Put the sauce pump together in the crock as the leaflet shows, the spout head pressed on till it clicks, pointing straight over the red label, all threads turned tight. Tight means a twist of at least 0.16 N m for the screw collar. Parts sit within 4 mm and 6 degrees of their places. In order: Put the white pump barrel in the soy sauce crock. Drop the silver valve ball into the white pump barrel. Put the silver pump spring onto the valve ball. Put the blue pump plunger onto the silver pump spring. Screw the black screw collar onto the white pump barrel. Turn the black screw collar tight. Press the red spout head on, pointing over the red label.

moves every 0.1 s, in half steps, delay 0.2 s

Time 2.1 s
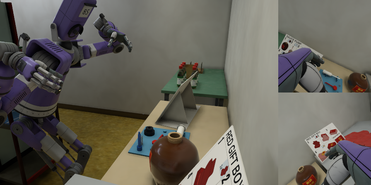C518 R432542424579554527532500405096t515488623i521606624m504606625r487607622e350583441 L474524541508563422403489481096t515512623i521394624m504394625r487393622e458530637

hold
R500496500 L500496500
R500484500e496484500 L498484501e505494491
R498470501e494470500 L498468501e506484489
R498456501499500498500e494458500 L497454499499500498500e504472488
R498448501e497450493 L498446501e502462488
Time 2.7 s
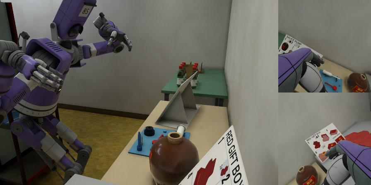C518 R431538424580554527532500405096t515488623i521606624m504606625r487607622e349579440 L474521541508563422402489481096t515512623i521394624m504394625r487393622e459529635

R499442498e499446487 L498440501e501458487
R499446498e500448489 L500446500e498458490
R500450500e500454496 L499450498499500498500e494458496
R498452501e499456496 L497452499e490458497
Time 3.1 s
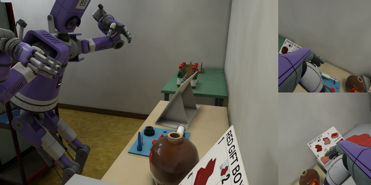C518 R431527424580554527532500405096t515488623i521606624m504606625r487607622e349568438 L474509541509562422402489481096t515512623i521394624m504394625r487393622e459520633

R498452501499500498500e499456498 L498452501e488456498
R499456498e503460497 L498456501e487460499
R500460500e510466494 L500460500e488464498
R500458500e516468491 L500460500e486464497
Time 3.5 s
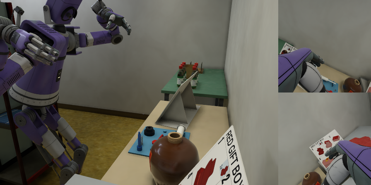C518 R431518424580553527532499405096t515488623i521606624m504606625r487607622e349560438 L473499541509562422402490481096t515512623i521394624m504394625r487393622e457512633

R500462500e521470494 L500464500e484468498
R500462500e527472493 L500462500e481470497
R502470499501500502500e523474499 L504472500501500502500e478476498
R504486500501500504500e512480504 L506488500e478490500
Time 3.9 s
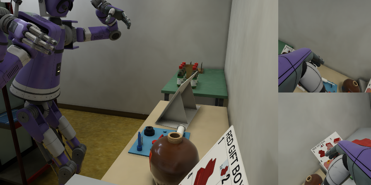C518 R431509424580553527532499405096t515488623i521606624m504606625r487607622e354553436 L473491541509562422402490481096t515512623i521394624m504394625r487393622e454505632

R504498500e504490505 L506502500501500502500e488504498
hold
hold
hold
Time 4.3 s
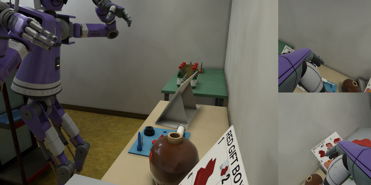C518 R432508424579554528533501405096t515488623i521606624m504606625r487607622e355551437 L474491541508563422402488481096t515512623i521394624m504394625r487393622e451505632

hold
B502501500
B511503499
B526507499
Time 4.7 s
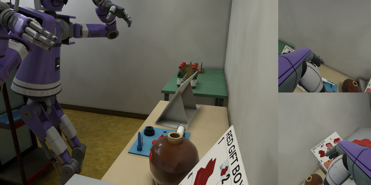C518 R432508424580554528532500405096t515488623i521606624m504606625r487607622e355551437 L474490541508563422402489481096t515512623i521394624m504394625r487393622e451505632

B541512498
B552515498
B558517497
R503500501 L503500501 B558517497
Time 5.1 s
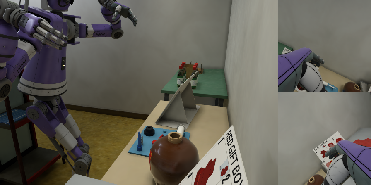C518 R446508427580554527532500405096t515488623i521606624m504606625r487607622e370551440 L489490543508563422402489481096t515512623i521394624m504394625r487393622e467505635

B552516497
B544513498
B530509498
R493498499500500500500 B514504499
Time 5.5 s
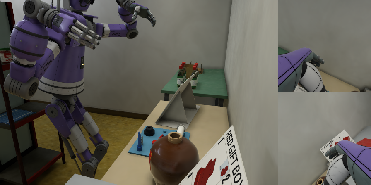C518 R468508431580554526531500405096t515488623i521606624m504606625r487607622e391551444 L512490547507563422402489482096t515512623i521394624m504394625r487393622e490505639

R488498498
R488498498
hold
hold
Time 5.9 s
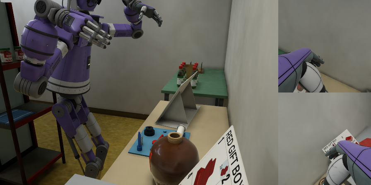C518 R470508431580554526531500405096t515488623i521606624m504606625r487607622e395551445 L515490547507563422402489483096t515512623i521394624m504394625r487393622e494505639

hold
hold
hold
hold
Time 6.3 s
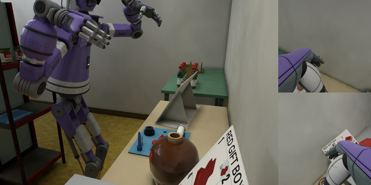C518 R471508431580554526531500405096t515488623i521606624m504606625r487607622e395551445 L515490548507563422402489482096t515512623i521394624m504394625r487393622e493505639

hold
hold
Ri499500500m500496500
Ri497500500m500476497r500484501
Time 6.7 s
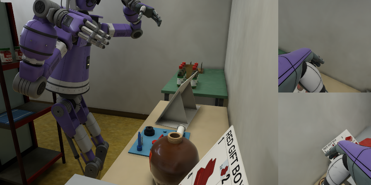C518 R471508431580554526531500405096t515488623i521606624m504606625r487607622e395551445 L515490548507563422402489482096t515512623i521394624m504394625r487393622e494505639

Ri496500500m501449480r500456492
Ri495500500m502444456r502437465
Rm502464456r503451448
Rm501486472r503477456
